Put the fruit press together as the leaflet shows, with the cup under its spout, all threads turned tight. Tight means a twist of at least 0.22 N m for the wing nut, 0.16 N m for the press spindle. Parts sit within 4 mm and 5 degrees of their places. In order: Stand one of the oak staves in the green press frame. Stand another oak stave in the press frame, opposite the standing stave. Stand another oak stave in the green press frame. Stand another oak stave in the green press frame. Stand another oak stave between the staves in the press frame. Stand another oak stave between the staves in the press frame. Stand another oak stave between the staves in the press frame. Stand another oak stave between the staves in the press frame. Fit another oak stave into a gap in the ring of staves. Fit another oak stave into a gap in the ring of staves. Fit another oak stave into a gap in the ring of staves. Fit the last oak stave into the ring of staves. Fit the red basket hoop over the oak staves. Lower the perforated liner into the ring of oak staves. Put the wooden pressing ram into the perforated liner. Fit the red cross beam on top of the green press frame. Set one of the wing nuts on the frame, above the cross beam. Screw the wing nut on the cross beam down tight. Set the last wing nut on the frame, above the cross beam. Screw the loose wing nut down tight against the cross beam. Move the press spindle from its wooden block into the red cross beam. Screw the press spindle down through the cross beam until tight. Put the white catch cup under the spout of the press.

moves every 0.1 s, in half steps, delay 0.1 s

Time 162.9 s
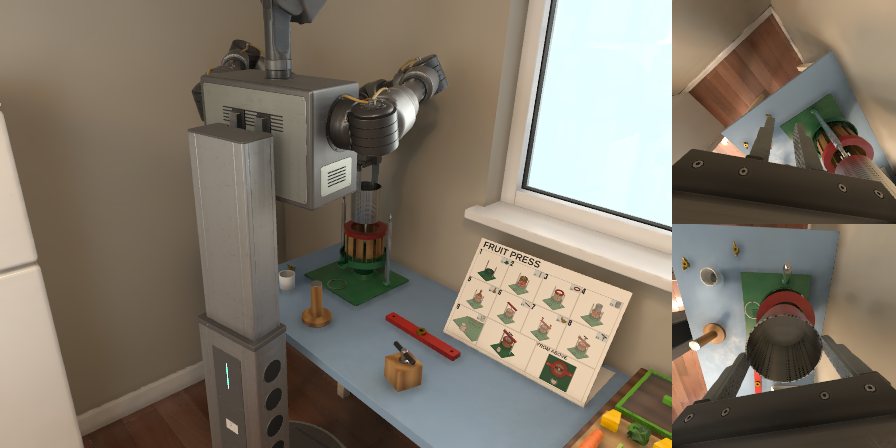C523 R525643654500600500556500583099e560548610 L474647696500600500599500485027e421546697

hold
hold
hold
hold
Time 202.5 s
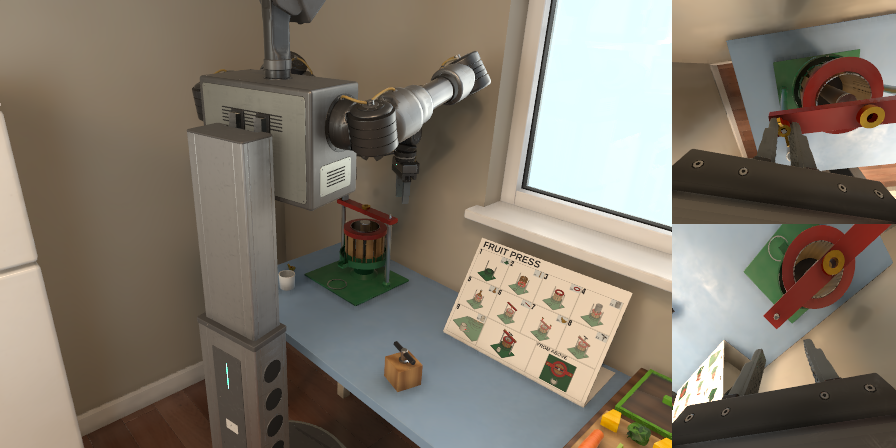C523 R553647635499600500481500598054e584544593 L508661675500600500534500406016e461554688

hold
L500500500
hold
hold
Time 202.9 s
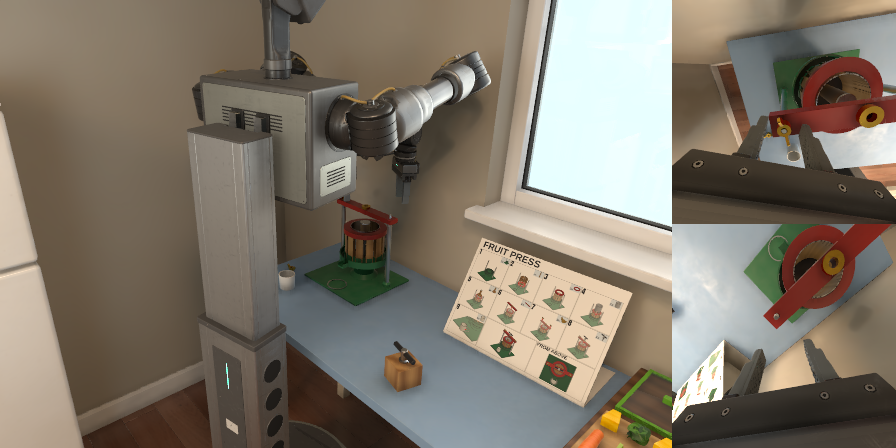C523 R553647635499600500481500598054e584544593 L508661675500600500533500406044e461554688

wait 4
L498486499
L498462499
L491450498501496498500
L478462495501488498500
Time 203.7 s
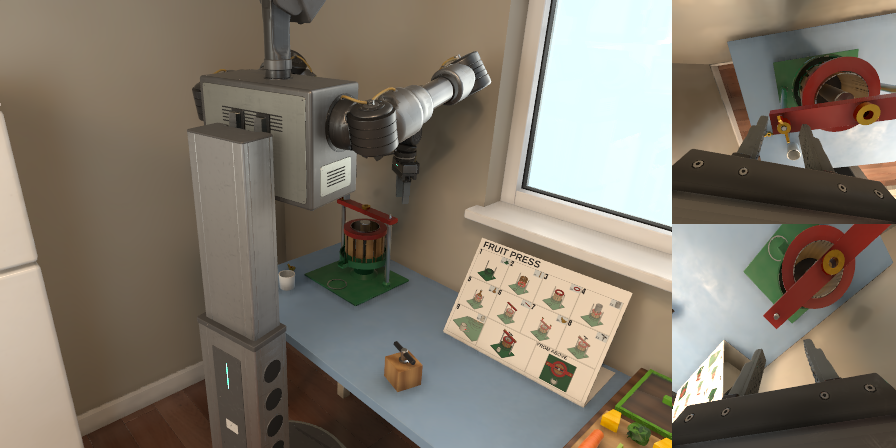C523 R553647636499600500481500598054e584544593 L508656675500600500533500406044e459549688

L458490491500472500500
L439516485499450502500
L416540479499430502500
L396554475500414500500
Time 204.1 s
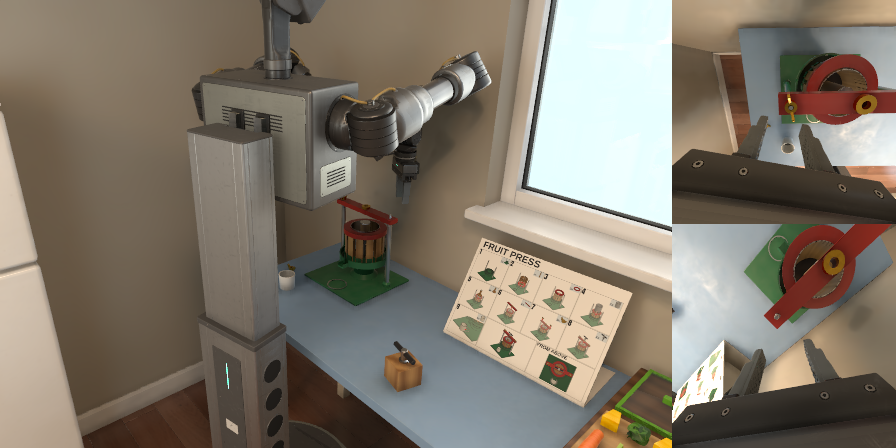C523 R553647635499600500481500598054e584544593 L501654673500600500550500413044e453550691

L387566473500406500500
L393576472500402500500e430572524
L406590475500400500500e440580515
L420604480500398500500e438600508
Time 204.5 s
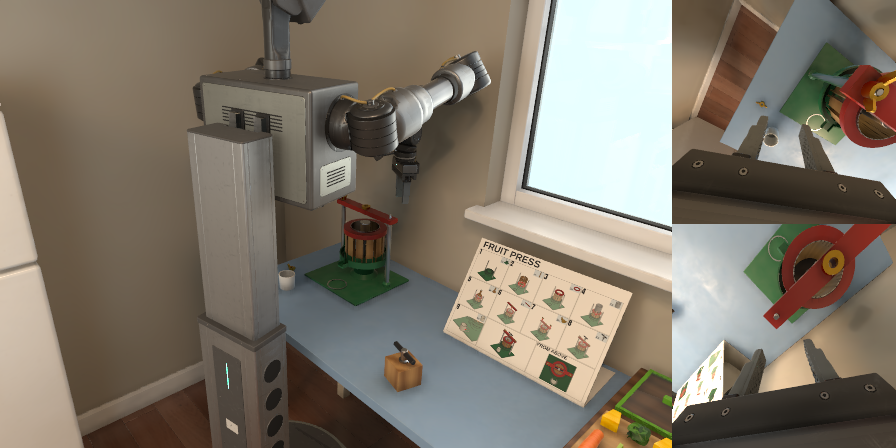C523 R553647635499600500481500598054e584544593 L477669667500600500594500467044e436566697

L438614484500400500500e436620498
L452624488500402500500e448622487
L464624490500408500500e461608481
L470616493500414500500e470594477
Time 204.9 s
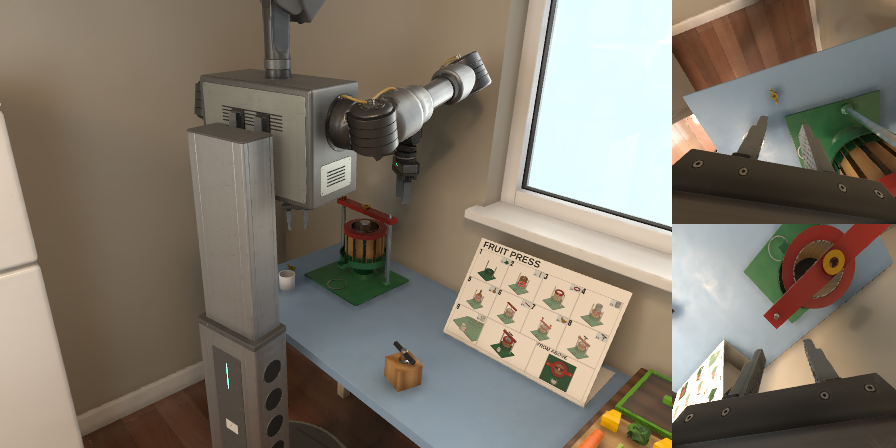C523 R553647635499600500481500598054e584544593 L466689665500600500596500527044e427584696

L478594495500432500500e477572478
L485574496501452498500
L494560498501472498500
L497560497
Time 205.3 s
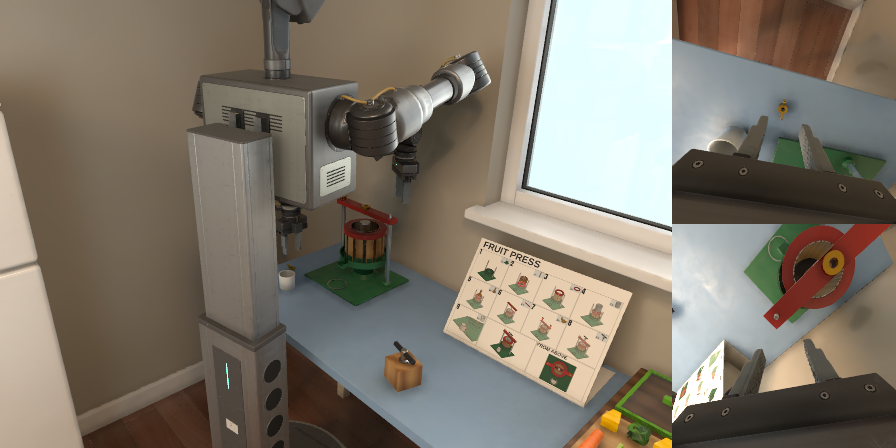C523 R553647635499600500481500598054e584544593 L461711663500600500570500571044e422602691

L500548500
L500526500
hold
L500498500500500500500
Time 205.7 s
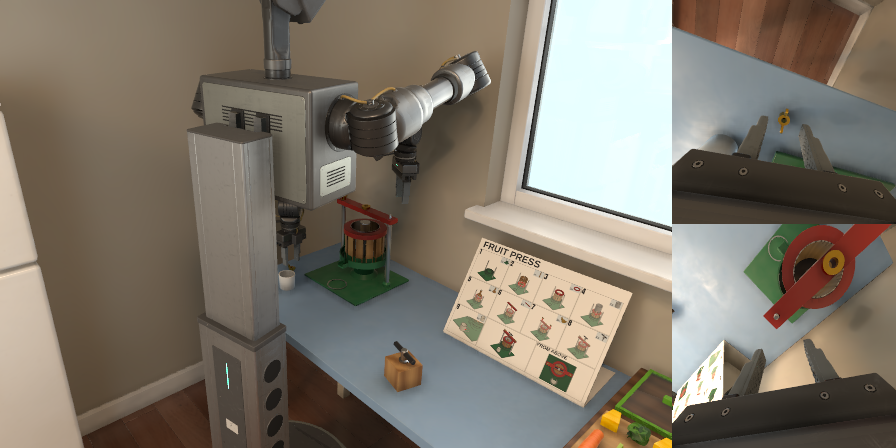C523 R553647635499600500481500598054e584544593 L461719663500600500568500573044e422606689

hold
L500502500
L500516500
L500530500500502500500
L500536500
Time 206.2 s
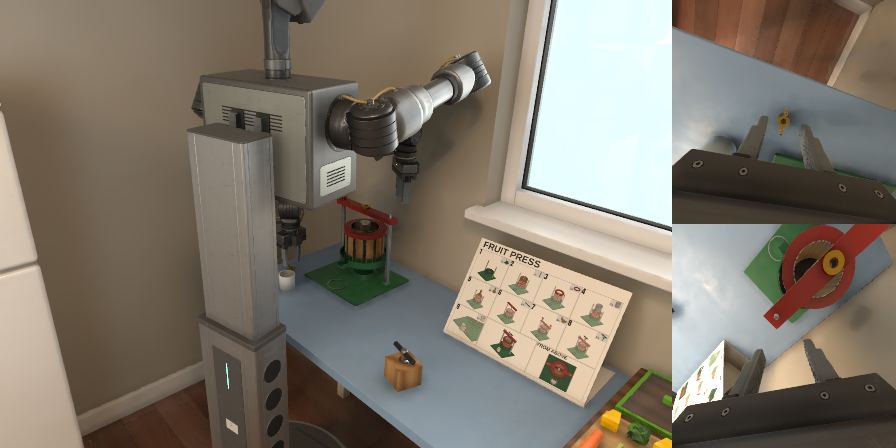C523 R553647635499600500481500598054e584544593 L461722663500600500568500573044e423608688

L500532500
L500518500
L500506500
hold
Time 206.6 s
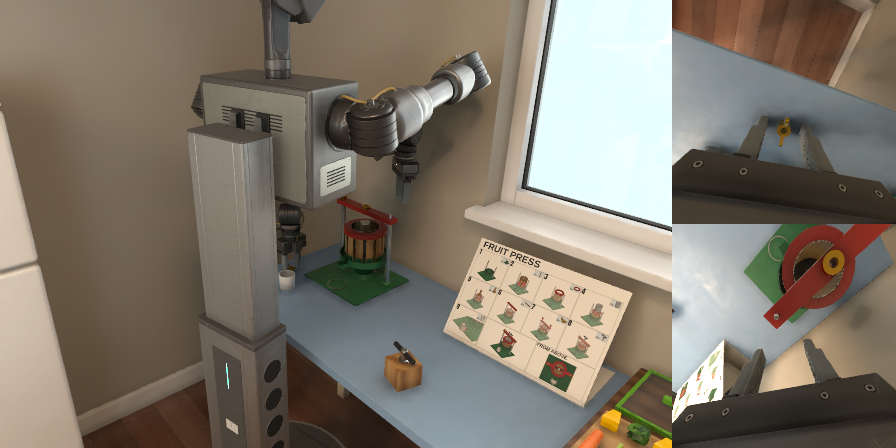C523 R553647635499600500481500598054e584544593 L461726664500600500569500573044e423611686

L500500500500500500460
L500500500500500500460
L500500500500500500460
L498498499500500500460
L498498499500500500471
L500500500
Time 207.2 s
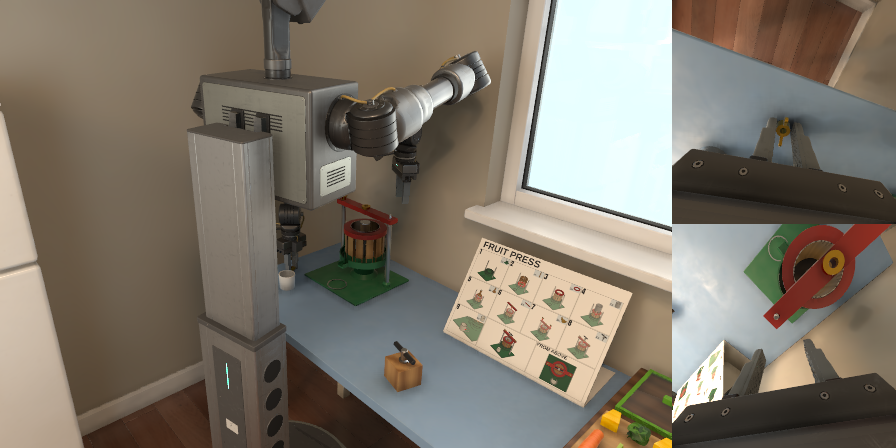C523 R553647635499600500481500598054e584544593 L461726663500600500569500572017e423611687

hold
hold
hold
R504514477502508501500 L501470498e502478513
R506528450504516501500 L505442494500502500500
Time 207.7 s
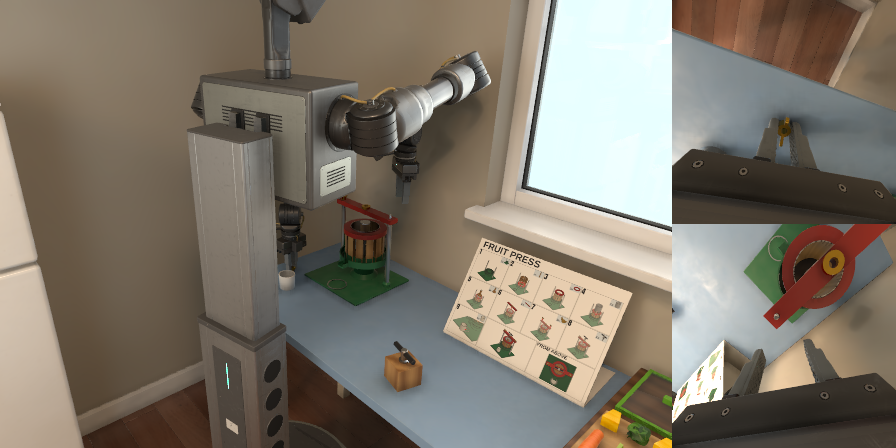C523 R553647635499600500481500598054e584544593 L461726664500600500569500573017e423611686

R510546420507526504500 L522426480504514495500
R513556401509534505500 L542426460505528491500
R515566389508538506500e565554429 L563422441508542488500
R513566388506538508500e559556424 L577418431509550486500
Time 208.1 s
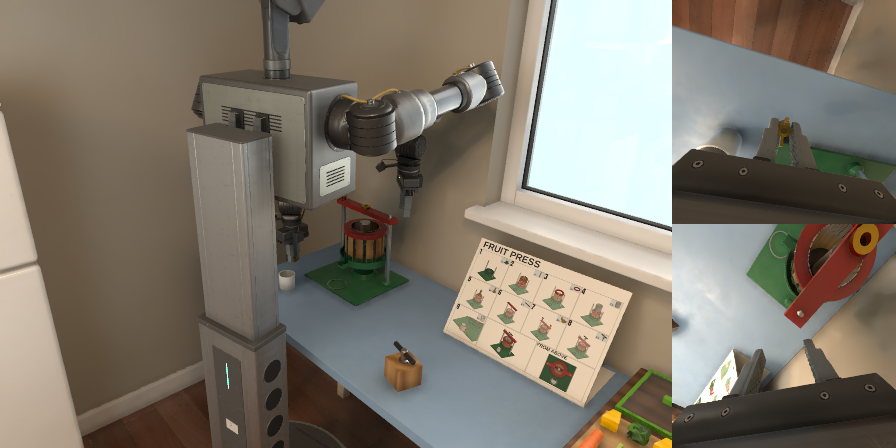C523 R555656619497600505501495600054e597554581 L466711659505600502577495563017e427602690

R513566388508540509500e562572408 L582416425513554485500e593470495
R512566387508540509500e563592385 L582416425514554483500e607466485
R513564388507538511500 L583412423516554484500
R513568385505538510500e545596357 L583414423519552487500
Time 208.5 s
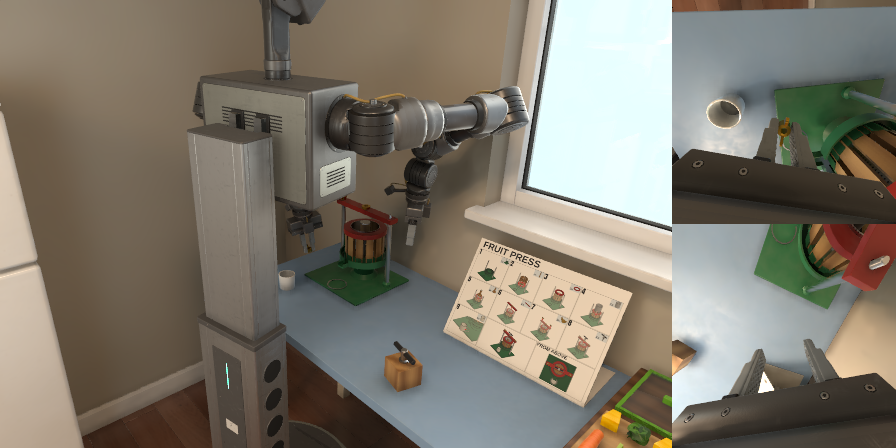C523 R558670597494599512528491596054e609570560 L482694644517598507593481530017e447596688

R513566385505538510500e532588341 L589412429522554487500
R513566385507540511500e518572330 L593412437523558488500
R509562387507542514500e504552325 L594412451521564497500
R502558383504544514497 L597412466519570508500
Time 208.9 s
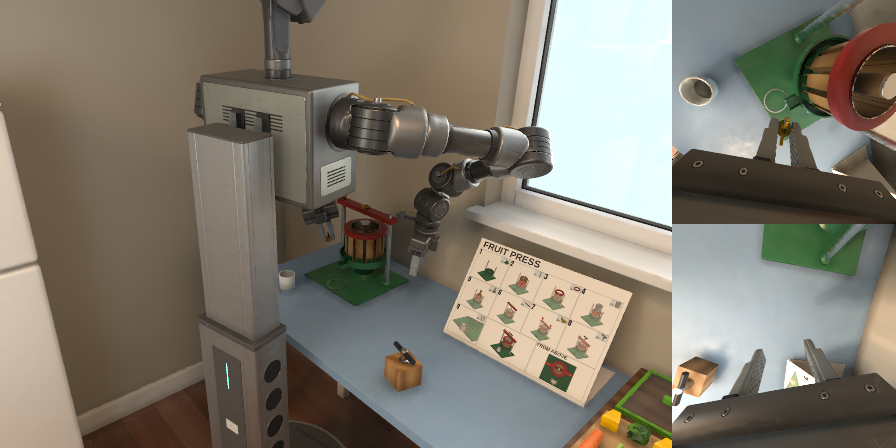C523 R560681577491598517550490586054e613582536 L498679632528595511596472495017e469587680

R491548380499542510500 L599414485516578521500
R483538378493538505500e470524368 L601418499512582529500
R471524373487532500500e470516396 L603420511508586531500
R462514374483530496495 L602424518504586529500
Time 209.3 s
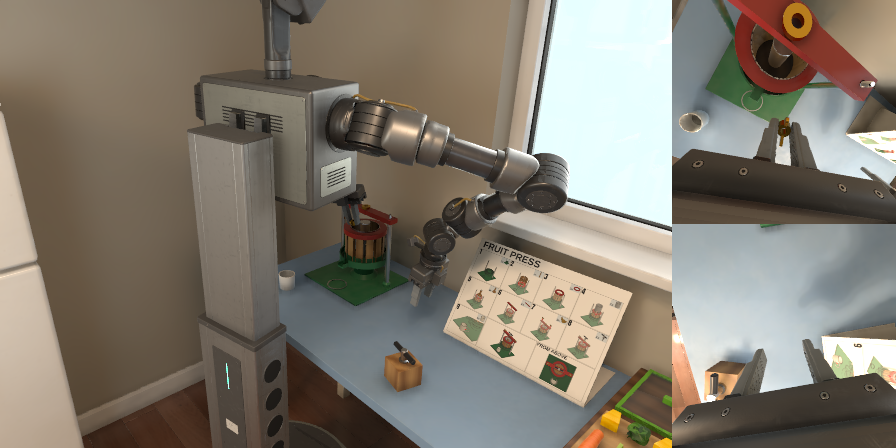C523 R558692550490598519575495566051e608590500 L520660628520598508578490438017e484564671

R453504376480530493500 L600428521501584527500
R447498380478530492500e474516438 L593432521496580523500
R451502393481526492500e473520448 L569450514496564517500
R460512411485522493500 L545474509495546512500
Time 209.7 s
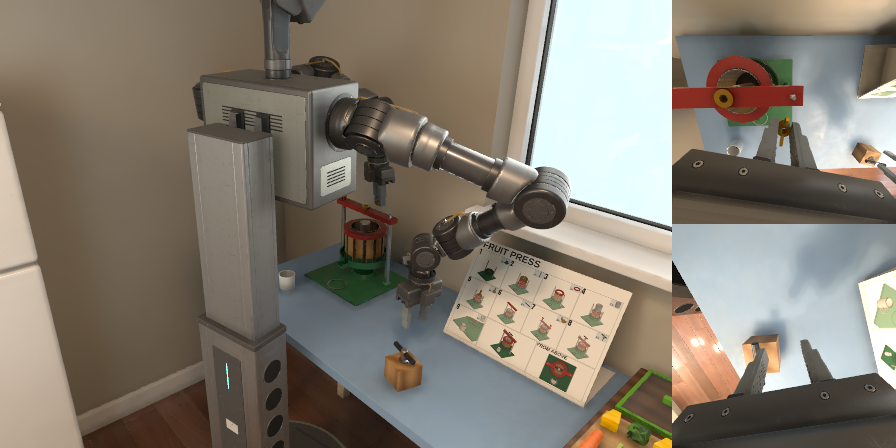C523 R549693525497600506587499549046e602592488 L540646632504600501534500406017e491551661

R476530445491514495500 L523508507499526507500
R488540477 L512530508
R497532497 L505528504
hold
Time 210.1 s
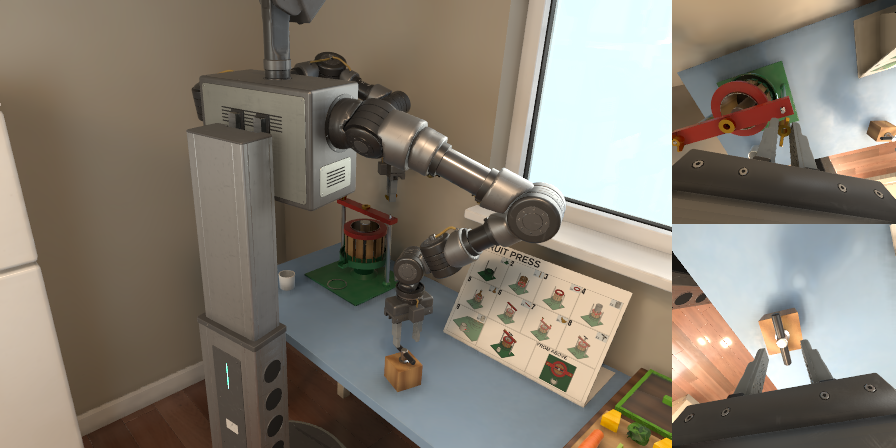C523 R545698515500600501591499542046e600597486 L544646632500600500518500402017e494552657

hold
hold
hold
hold
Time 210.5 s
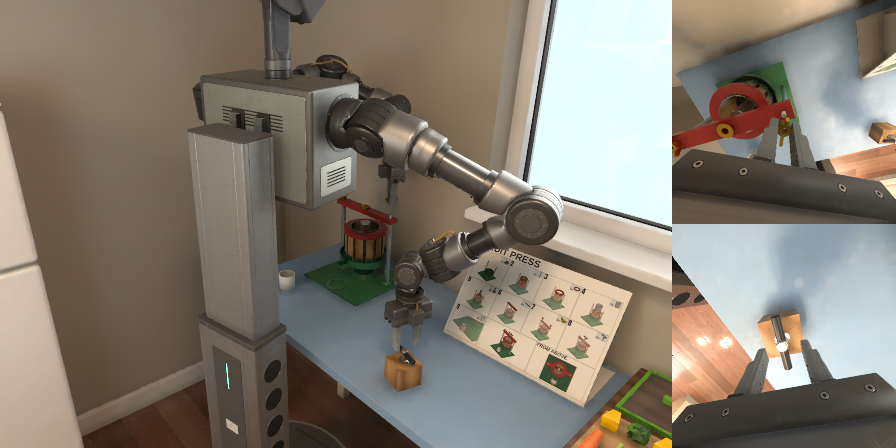C523 R545700515500600501591499542046e599598486 L545648633500600500518500402017e495553657

hold
R500500503
hold
R499500502
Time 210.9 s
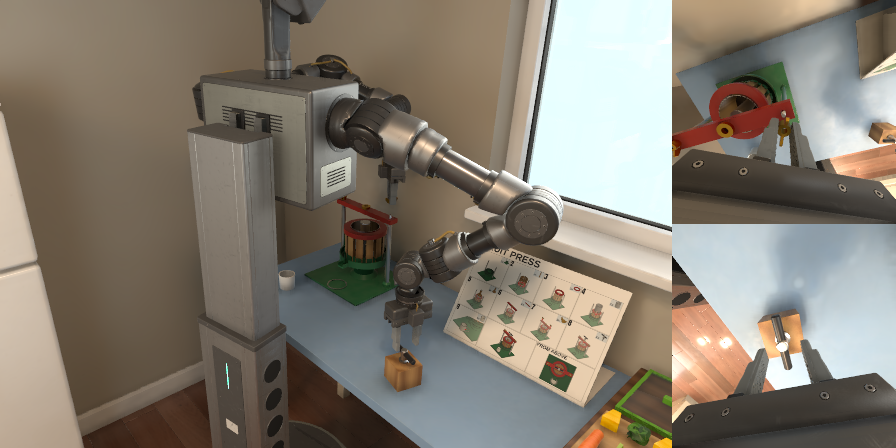C523 R545700516500600501591499542046e599598486 L545648633500600500518500402017e495553657

hold
hold
hold
R497520500 L500520500
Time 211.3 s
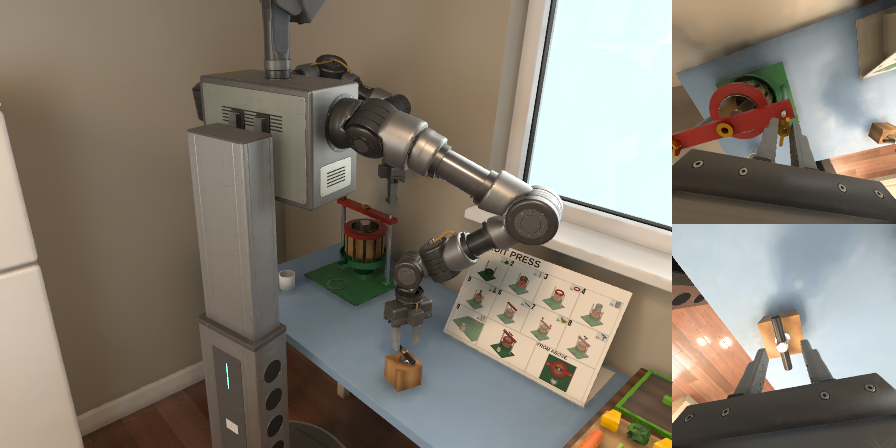C523 R545700516500600501591499542046e599598486 L545648633500600500519500402017e495553657

R496538499 L499538502
R497544497497500500500 L498544499
R498538499497500500460 L500536500
R500522500500500500460 L500528500
